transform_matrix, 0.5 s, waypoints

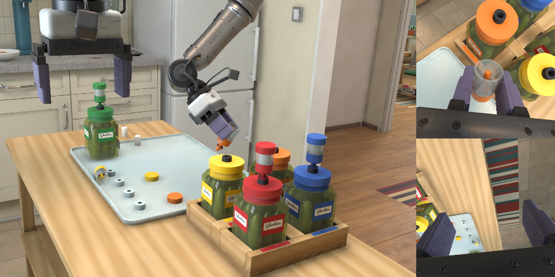R 518 9 1190, 0 0 -100, 0 -100 0, 94. L 229 425 997, 57 44 -69, 66 -75 6, 32. Base. Camera 1127 -144 1330, -82 47 -32, 49 87 4
right matrix: 1.000 -0.001 0.000 0.518 -0.001 -1.000 0.000 0.009 0.000 0.000 -1.000 1.190; gripper: 0.094
left matrix: 0.493 0.660 0.567 0.229 0.491 -0.749 0.445 0.425 0.718 0.059 -0.693 0.997; gripper: 0.032
base: 0.000 0.000 0.000

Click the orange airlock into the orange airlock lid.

right matrix: 1.000 -0.001 0.000 0.518 -0.001 -1.000 -0.001 0.009 0.000 0.001 -1.000 1.190
left matrix: 0.211 0.274 0.938 0.315 0.066 -0.962 0.266 0.491 0.975 0.006 -0.221 1.044; gripper: 0.000
